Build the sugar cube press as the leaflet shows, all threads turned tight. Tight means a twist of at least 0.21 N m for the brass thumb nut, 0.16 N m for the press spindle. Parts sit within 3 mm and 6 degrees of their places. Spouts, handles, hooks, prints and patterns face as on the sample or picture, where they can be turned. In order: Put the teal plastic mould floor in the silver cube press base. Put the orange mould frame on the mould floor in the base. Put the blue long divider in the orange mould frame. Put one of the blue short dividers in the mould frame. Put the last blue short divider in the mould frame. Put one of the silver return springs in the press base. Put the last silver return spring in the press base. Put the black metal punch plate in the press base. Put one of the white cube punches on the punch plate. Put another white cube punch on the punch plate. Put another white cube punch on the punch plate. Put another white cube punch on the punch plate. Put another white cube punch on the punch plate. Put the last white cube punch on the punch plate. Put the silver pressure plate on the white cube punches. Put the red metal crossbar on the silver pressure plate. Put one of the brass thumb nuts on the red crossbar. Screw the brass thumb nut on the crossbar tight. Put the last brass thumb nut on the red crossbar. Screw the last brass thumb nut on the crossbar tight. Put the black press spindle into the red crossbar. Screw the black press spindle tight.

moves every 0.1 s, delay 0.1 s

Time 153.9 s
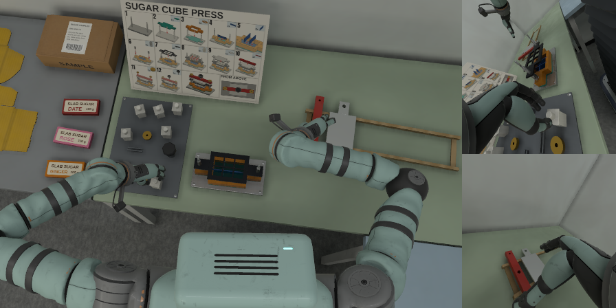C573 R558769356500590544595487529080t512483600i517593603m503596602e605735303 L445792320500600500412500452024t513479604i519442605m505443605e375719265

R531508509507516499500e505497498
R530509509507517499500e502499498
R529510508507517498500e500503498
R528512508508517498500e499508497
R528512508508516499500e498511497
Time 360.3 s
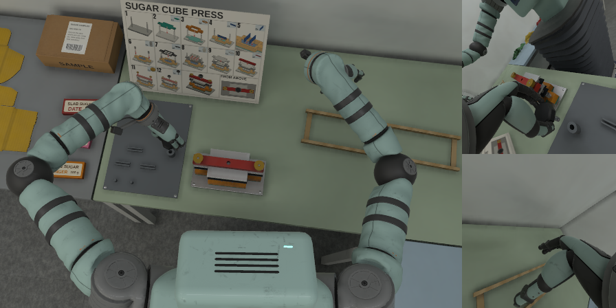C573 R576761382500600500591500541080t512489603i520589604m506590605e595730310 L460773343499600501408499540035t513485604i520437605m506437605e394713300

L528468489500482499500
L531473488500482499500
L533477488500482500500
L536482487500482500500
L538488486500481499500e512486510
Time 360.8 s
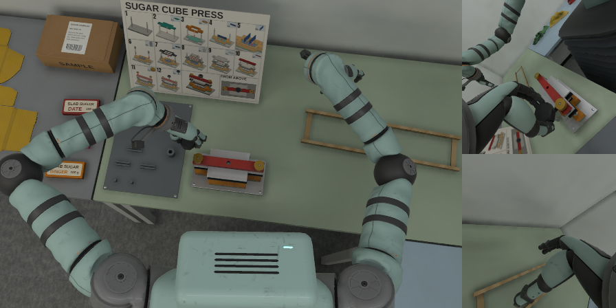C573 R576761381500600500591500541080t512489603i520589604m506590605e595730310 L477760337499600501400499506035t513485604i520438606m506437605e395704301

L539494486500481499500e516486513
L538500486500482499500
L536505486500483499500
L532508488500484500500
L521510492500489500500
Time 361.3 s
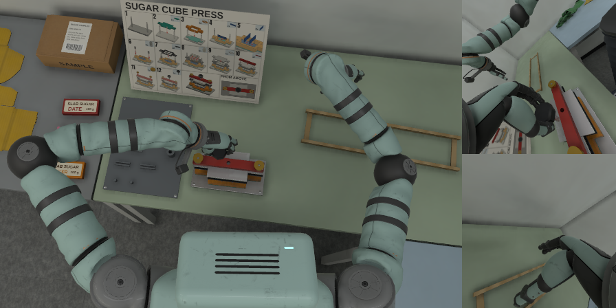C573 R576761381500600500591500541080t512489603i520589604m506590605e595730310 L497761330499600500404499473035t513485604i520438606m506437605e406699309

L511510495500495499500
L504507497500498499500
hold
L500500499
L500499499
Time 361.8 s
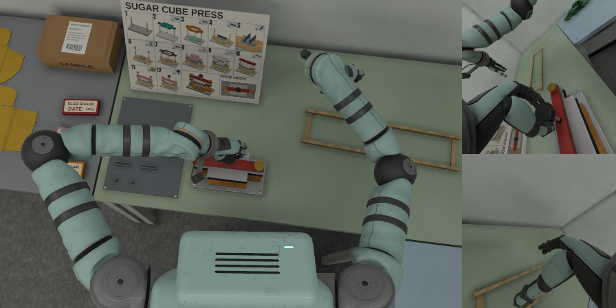C573 R576761381500600500591500541080t512489603i520589604m506590605e595730310 L500765329500600500405500468035t513485604i520438606m506437605e408701311

hold
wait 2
L499500499501501500500
L499502499501502501500
L499504498
L500504498
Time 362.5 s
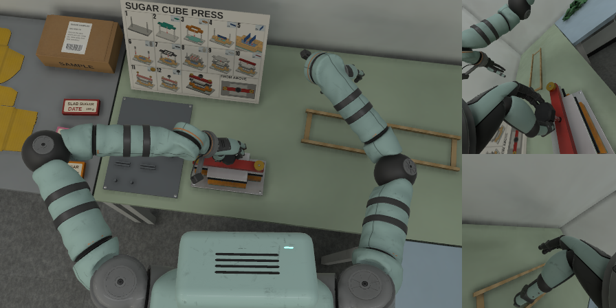C573 R576761381500600500591500541080t512489603i520589604m506590605e595730310 L500766329499600501405499470035t513485604i520438606m506437605e408702311

L500502499
L500500499
hold
hold
L500499499
L500501499t501487498i500505499m499507498
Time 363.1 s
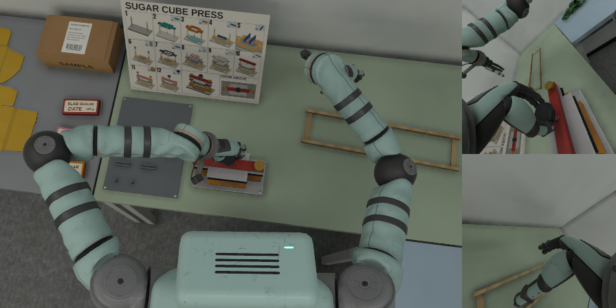C573 R576761382500600500591500541080t512489603i520589604m506590605e595730310 L500767329499600501405500470035t513485604i520438606m506437605e408703311

Lt500496500i500502500m500502500
Lt500501500i500499500m500499500
Lt500501500i500498500m500498500
Lt500501500i500498500m500498500
Lt500502500i500498500m500498500
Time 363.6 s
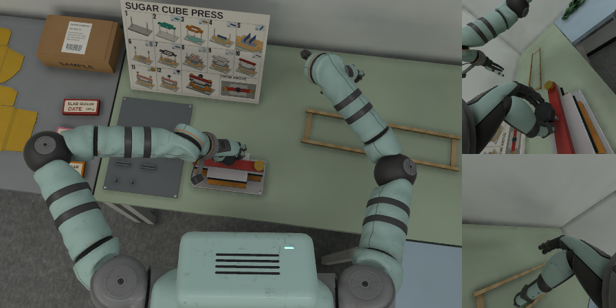C573 R576761382500600500591500541080t512489603i520589604m506590605e595730310 L500768329499600501405499470040t513488605i520436606m505435605e408703311

Lt500505500i500494500m500495500
Lt500506500i500493500m500493500
Lt500504500m500495500
hold
hold
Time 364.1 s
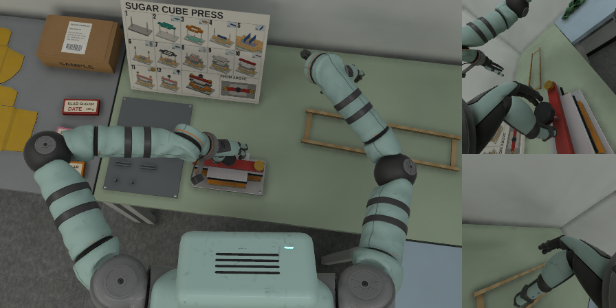C573 R576761382500600500591500541080t512489603i520589604m506590605e595730310 L500768329499600501405499470052t512493605i520428606m505429605e408703311

hold
L507497501500499499500
L513496505500498499500
L511497513
L509498520500499500500t500495500
L514499517t499490500
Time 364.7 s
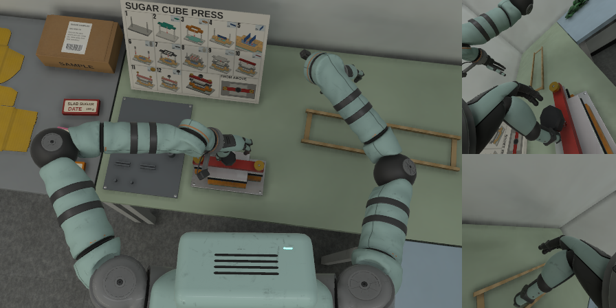C573 R575761381500600500591500541080t512489603i520589604m506590605e595730310 L504767335500600500405500468060t512501604i520428606m505429605e413704314

L521499508t500489500
L523499495t503489501
L520499483t505491501
L510499476t507494501
L498499474t508499500
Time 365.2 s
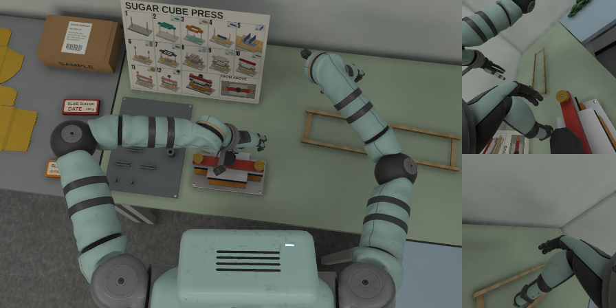C573 R576761382500600500591500541080t512489603i520589604m506590605e595730310 L513767332500600500405500468046t511487605i520428606m505429605e420705317

L487500480t505502500
L481500490t501505500
L479500504t498506500
L481500514t495508500
L489500522t491507500
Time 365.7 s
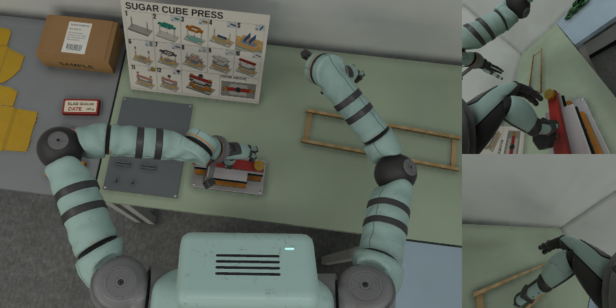C573 R576761381500600500591500541080t512489603i520589604m506590605e595730310 L505768329500600500405500468052t523493604i520428606m505429605e412704313

L500500526t488502500
L512499522t487494500
L522499512t490489500e521499510
L524499496t496489500
L520498483t500491500
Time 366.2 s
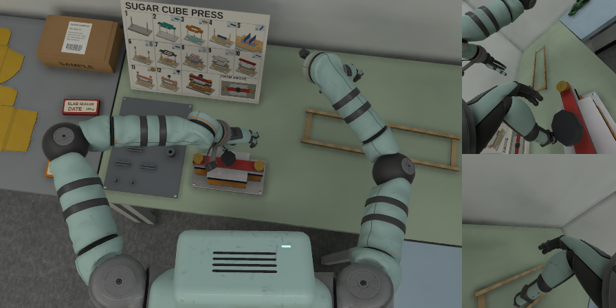C573 R576761382500600500591500541080t512489603i520589604m506590605e595730310 L510769337500600500405500468054t505495604i520428606m505429605e419704317

L509498476t504494500
L499499474t507497501
L488500480t508502501
L480500489t507507501
L477500503t505510501
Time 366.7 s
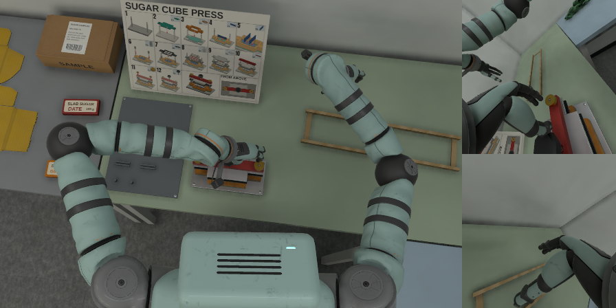C573 R576761381500600500591500541080t512489603i520589604m506590605e595730310 L509768327500600500405500468041t515483604i520428606m505429605e416704316

L479501515t500512501
L488501523t495512500
L499500526t490508500
L511500521t488498500
L521500512t489491501
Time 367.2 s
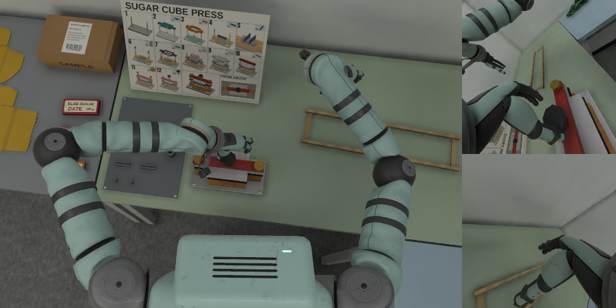C573 R575761381500600500591500541080t512489603i520589604m506590605e595731310 L505769336500600500405500468063t514504604i520428606m505429605e415704315

L525499497t495489500
L522498484t500489500
L511498475t505491501
L499499472t509495501
L487499479t509501501
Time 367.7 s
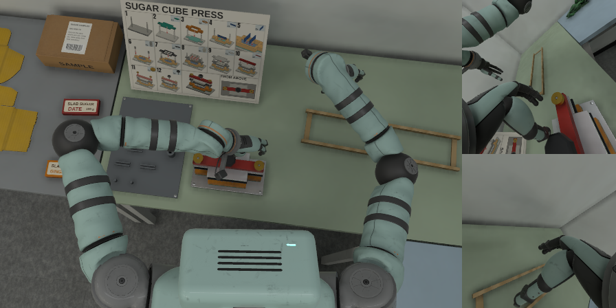C573 R576761382500600500591500541080t512489603i520589604m506590605e595730310 L513769330500600501405500468044t507485604i520428606m505429605e420705317

L479500489t508505501
L477501503t505509501
L480501515t501511501
L489500523t495511500
L499500527t492508500
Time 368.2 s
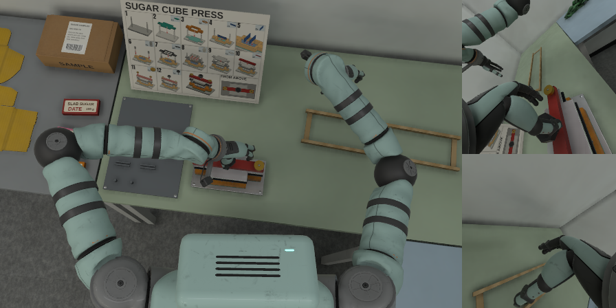C573 R576761381500600500591500541080t512489603i520589604m506590605e595730310 L504769331500600500405500467058t526499604i520428606m505429605e413704314

L511500522t489498500
L521500512t489490501
L526499497t492487500e520500509
L523499484t498487500
L512498475t504489500
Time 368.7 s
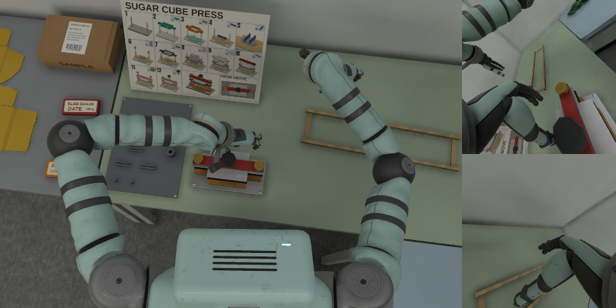C573 R576761382500600500591500541080t512489603i520589604m506590605e595730310 L512770336499600500405499468053t502494603i520428606m505429605e421704318

L499498472t509494501
L487499479t509500501
L479500490t508504501
L477501504t504508501
L480501515t500511501
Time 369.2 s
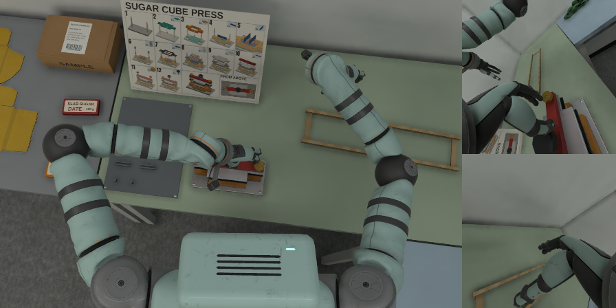C573 R576761381500600500591500541080t512489603i520589604m506590605e595730310 L507770327500600500405500468043t520484604i520428606m505429605e414704315

L489500523t494511501
L497500526t490507500
L498500520t488498500
L497499511t491492500
L498498504t493493500
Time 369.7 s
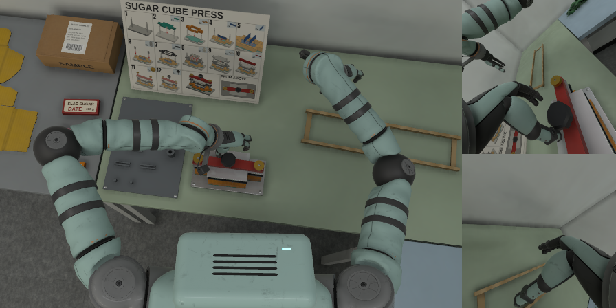C573 R575761382500600500591500541080t512489603i520589604m506590605e595731310 L502771337500600500405500468056t513498604i520428606m505429605e413703314

Lt498495501
L499498498t501497501
Lt502499500
hold
hold
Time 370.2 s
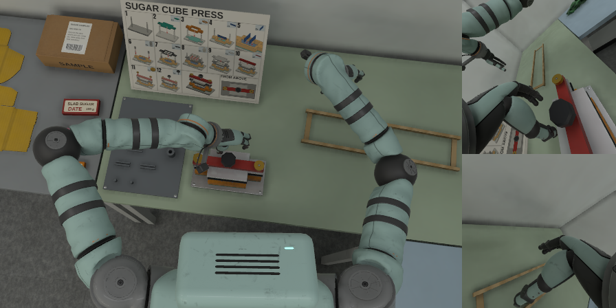C573 R576761381500600500591500541080t512489603i520589604m506590605e595730310 L502771337500600500405500468052t512493604i520428606m505429605e413703314

hold
hold
L498499491500508500500t500498500i500502500m500501500
L496499483500516500500t501495500m500502500
L495500480500518500500t500499500m500501500
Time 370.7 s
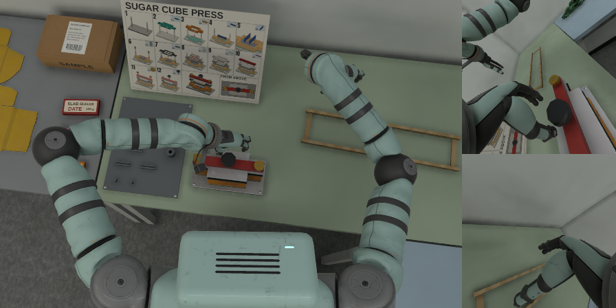C573 R576761381500600500591500541080t512489603i520589604m506590605e595730310 L501771334500600500402500479049t513492604i520430606m505429605e411703313

L495500482500518500500
L497500489500518501500
L499500495500517501500
L501499498499510500500
hold
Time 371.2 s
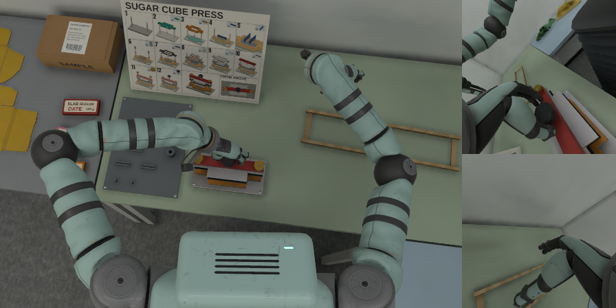C573 R576761382500600500591500541080t512489603i520589604m506590605e595730310 L500771329500600500400500509049t512492604i520430606m505430605e411706313

L500498499500501500500
Lt500497500i500502500m500503500
Lt500495500i500505500m500505500
Lt500495500m500505500
Lt500495500i500505500m500505500
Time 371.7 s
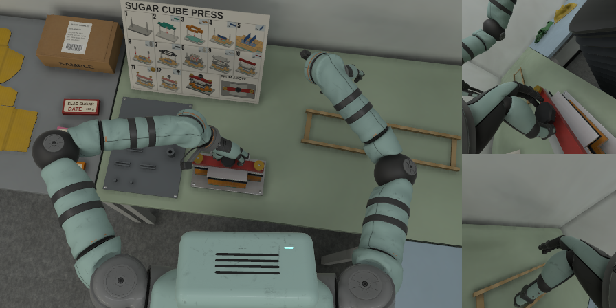C573 R576761381500600500591500541080t512489603i520589604m506590605e595730310 L500771329500600500400500510042t512489604i520434606m505434606e411706313

Lt500501500i500506500m500506500
Lt500501500i500506500m500505500
Lt500499500i500501500m500501500
Lt501489499i499504499m500504499
Lt502479496i499508498m500508497
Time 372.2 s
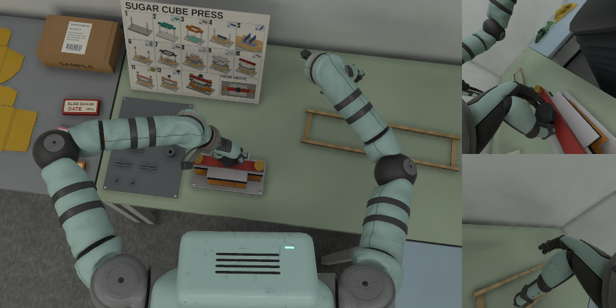C573 R576761381500600500591500541080t512489603i520589604m506590605e595730310 L500771330500600500400500509038t513488604i520438606m505438606e411706313

Lt502473494i499512497m500511496
Lt502475494
Lt502474494i498513497m499513496
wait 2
L500499499500501500500
L500499499500508500500
L500499499500516500500
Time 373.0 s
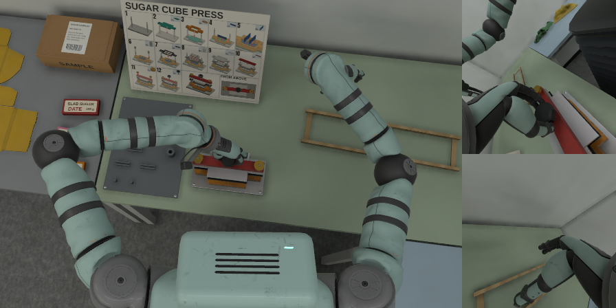C573 R576761381500600500591500541080t512489603i520589604m506590605e595730310 L500771330499600500401499512035t512486604i520439605m505439605e411707313

L500499498500519500500
L500499498500520500500
L500499498500523500500
L500499498500526500500t498474493i499514497m501511496e515507507
L499499498500527500500
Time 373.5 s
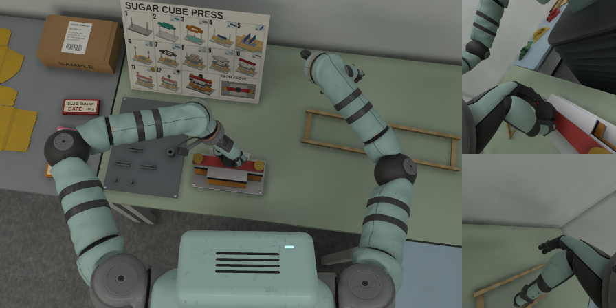C573 R576761382500600500591500541080t512489603i520589604m506590605e595730310 L500771330499600500413499549034t517486605i519438605m504440605e417712316

L499499498500528500500
L500498498500528500500t494475493
L499498499500526500500
L499499499500516500500t490475493
Lt488476493
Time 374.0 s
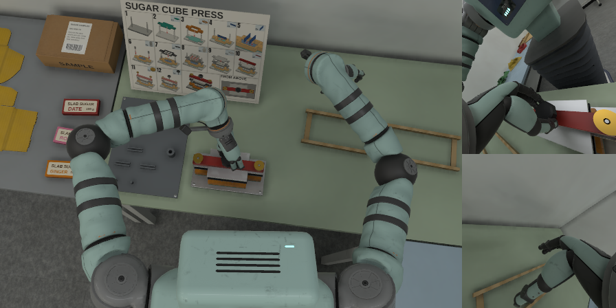C573 R576761382500600500591500541080t512489603i520589604m506590605e595730310 L500771329500600500445500584033t521485604i519438606m504440605e426714319

hold
Lt486476493i500514497
hold
Lt484476493
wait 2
Lt493488498i500507499m501506499
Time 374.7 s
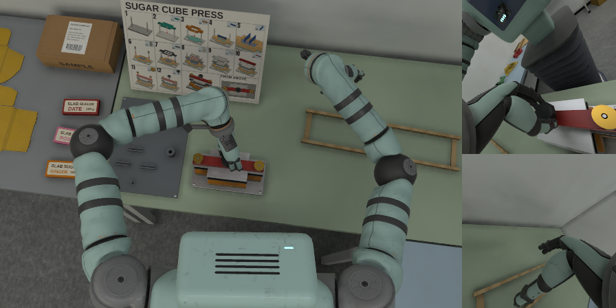C573 R576761381500600500591500541080t512489603i520589604m506590605e595730310 L500771329500600500446500584033t519485604i520439606m505440605e426714319

Lt501500500i499500500m500501500
Lt501501500i499499500m500499500
Lt500501500i499498500
Lt499502500i500498500m500498500
Lt499503500i500498500m500498500
